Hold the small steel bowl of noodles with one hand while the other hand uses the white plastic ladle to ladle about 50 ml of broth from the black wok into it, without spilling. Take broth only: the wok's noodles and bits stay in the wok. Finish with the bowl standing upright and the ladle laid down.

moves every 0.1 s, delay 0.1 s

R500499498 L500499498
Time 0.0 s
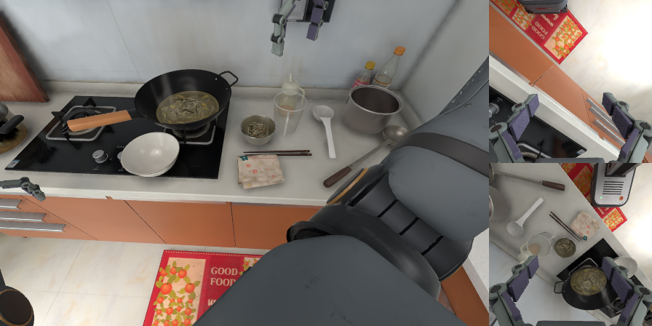C552 R525549369500600500426500433106e579506309 L359616303500600500426500433106e410587246

R500497498 L500498499
R500493498e498492501 L500493499e499493501
R500487498e498486501 L500487499e500486501
R500479498e499479501 L501479498e500479500
R501473498e498472500 L501473498e500473501
R501466498e496467499 L501467498e499469501
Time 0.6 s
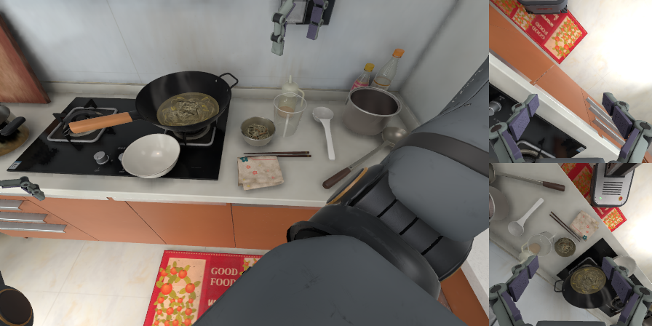C552 R525549369500600500426500433106e578506309 L359616303500600500426500433106e410587246

R500465498e495466499 L500466498e499467501
R500465498e495466499 L500466499e499467501
R500468498e496468500 L500468498e499468501
R500469498e497469500 L500469498e499469501
R500471498e498471501 L500471498e499470501
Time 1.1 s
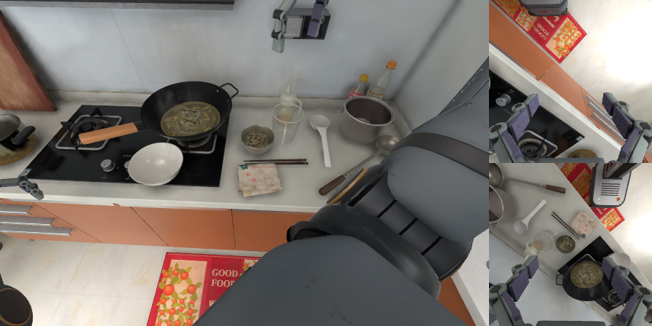C552 R525547369500600500426500433106e578504308 L359615303500600500426500433106e410586246

R500471498e498470501 L500471499e499470501
R500471498e498470501 L500471499e499470501
R500472498e498471501 L500472499e500470501
R500472498e498471501 L500472498e500471500
R500472498e498471501 L500472498e500471500
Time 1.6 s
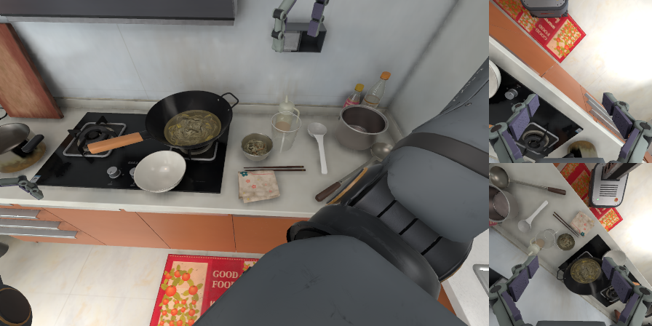C552 R525547369500600500426500433106e578504308 L359614303500600500426500433106e410586246

R500471498e498470501 L500471498e499470500
R500470498e498469500 L500470498e499469501
R500470498e498469501 L500470498e499469501
R500470498e498469501 L501470498e500469501
R501472498e499471502 L501473498e500470500
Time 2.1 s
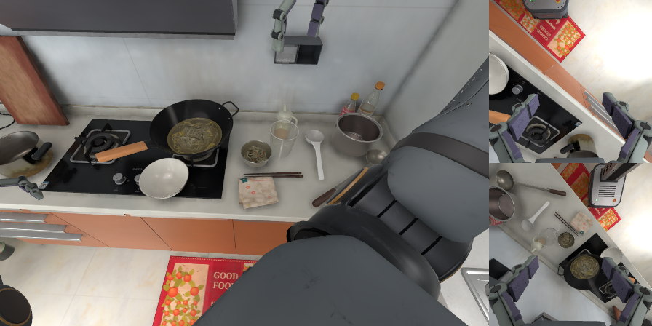C552 R525547369500600500426500433106e578504308 L359615303500600500426500433106e410586246

R501477498e501475503 L501477498e500473500
R501484498e501482503 L500484499e500480500
hold
hold
hold
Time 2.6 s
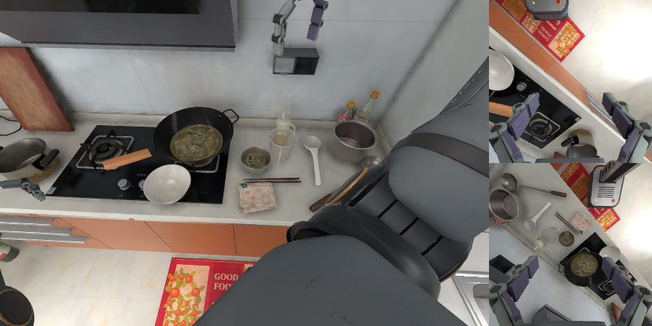C552 R525549369500600500426500433106e579506309 L359616303500600500426500433106e410587246

hold
hold
R502501499501502500500
R504508503501505499500
R508517509501509499500
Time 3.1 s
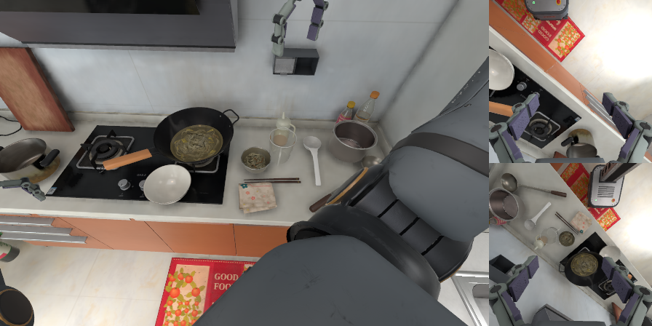C552 R526550370500600500425500434106e579506309 L359616303500600500426500433106e410587246

R512527516502513498500
R514538521503518498500
R515548525504522498500
R514557527506526498500
R512565528507529499500
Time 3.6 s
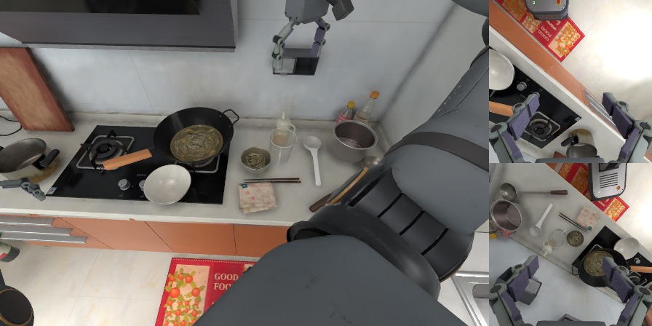C552 R530563377502600503413503451106e582517315 L359616303500600500426500433106e410587246

R507571527508532499500
R502575525509534500500
R496577522510536501500e499576515
R491577518511536503500e494583512
R485573513512536504500
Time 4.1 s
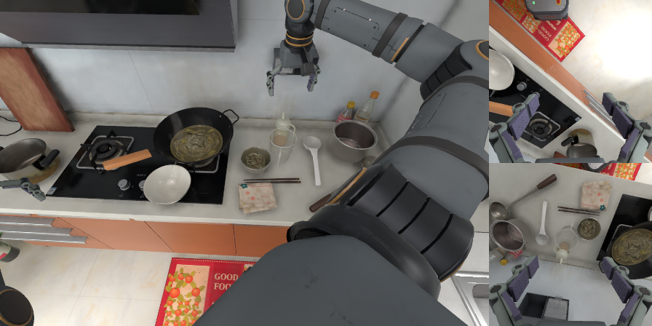C552 R532592389506599511400506494106e585543323 L358617303500600500426500433106e410587245

R481568508512534505500
R478561504511533506500
R477553501510530507500
R478544498509527507500
R480535497508522506500
